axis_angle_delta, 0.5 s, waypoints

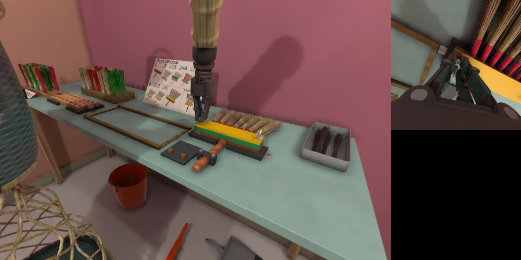R 675 -246 84, 0 1 -100, 36 -93 -1, 12. Base. Camera 175 -690 355, 65 62 -45, 70 -72 2

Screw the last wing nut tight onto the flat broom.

position: -0.1 -0.1 0.1; rotation: -0.01 0.00 -1.00 63.9; gripper: 0.0
base: 0.0 0.0 0.0
